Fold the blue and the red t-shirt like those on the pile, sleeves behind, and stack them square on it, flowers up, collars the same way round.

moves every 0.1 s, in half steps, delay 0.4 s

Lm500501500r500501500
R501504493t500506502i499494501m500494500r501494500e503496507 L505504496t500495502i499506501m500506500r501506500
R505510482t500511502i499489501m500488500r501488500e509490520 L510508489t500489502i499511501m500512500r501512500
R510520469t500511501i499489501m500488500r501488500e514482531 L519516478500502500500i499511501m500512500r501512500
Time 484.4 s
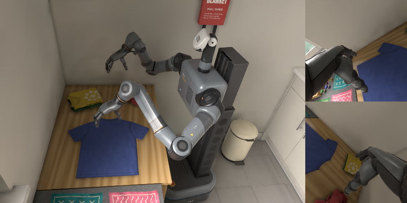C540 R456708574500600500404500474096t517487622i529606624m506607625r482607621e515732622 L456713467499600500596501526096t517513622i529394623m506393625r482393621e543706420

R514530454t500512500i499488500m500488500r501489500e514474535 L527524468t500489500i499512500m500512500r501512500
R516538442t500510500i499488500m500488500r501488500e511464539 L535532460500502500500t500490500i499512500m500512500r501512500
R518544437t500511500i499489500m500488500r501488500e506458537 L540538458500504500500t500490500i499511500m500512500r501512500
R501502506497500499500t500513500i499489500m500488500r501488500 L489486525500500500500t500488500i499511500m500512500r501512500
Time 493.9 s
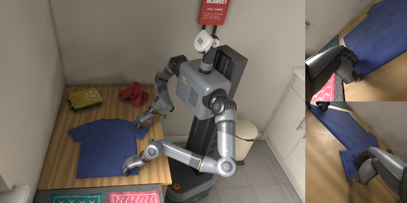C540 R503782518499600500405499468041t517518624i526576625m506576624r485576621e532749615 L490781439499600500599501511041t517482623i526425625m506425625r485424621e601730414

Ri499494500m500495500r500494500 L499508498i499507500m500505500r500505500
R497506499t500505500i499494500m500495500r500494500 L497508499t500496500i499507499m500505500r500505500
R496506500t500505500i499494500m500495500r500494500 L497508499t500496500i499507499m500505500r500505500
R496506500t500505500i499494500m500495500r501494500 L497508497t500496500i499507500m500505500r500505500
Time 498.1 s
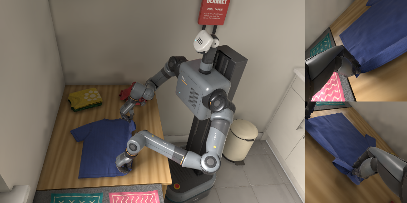C540 R480761514524597503408524469000t515540624i524551625m506551625r487548621e515751597 L482773438530595503595470511000t516462624i524449625m506449625r487453621e579724414

R456506496500502491500 L488500499501500488500
R456510496500500491500 L488500499501500488500
R458514495501500493500 L490504498501500488500
R461518496501500493500 L490506498500500489500
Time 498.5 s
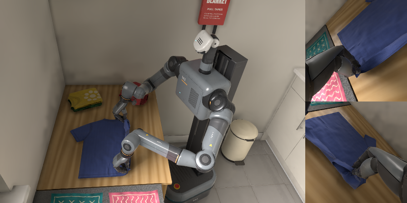C540 R470760513530595503410530468000t515540624i524551625m506551625r487548621e511749593 L480773438537593504592462511000t516462624i524449625m506449625r487453621e573722416

R461522496500500491500 L491506500500500489500
R463526497500500491500 L491506500501500488500
R465528496500500491500 L490508498501500488500
R471532498500500491500 L492510497500500487500
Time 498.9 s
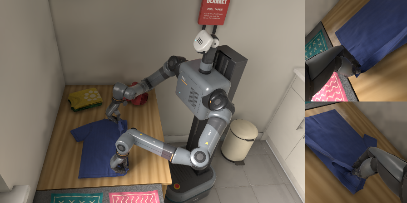C540 R461762512537593504412536469000t515540624i524551625m506551625r487548621e506747590 L478773437545589506588454510000t516462624i524449625m506449625r487453621e567721418

R475536498500500489500 L493512499502500486500
R482536499502500490500 L494510501501500488500
R488534499501500493500 L496510500500500489500
R493528499499500494500 L498508501500500491500
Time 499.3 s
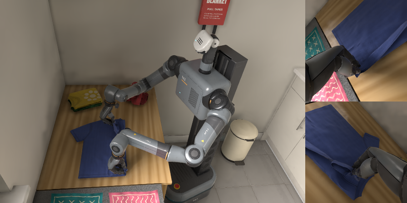C540 R453768511544590505415543470000t515540624i524551625m506551625r487548621e502745586 L476775437553585506584447510000t516462624i524449625m506449625r487453621e561720421

R496520500500500496500 L500506500501500493500
R498510501501502497500
hold
R502500499500500500500
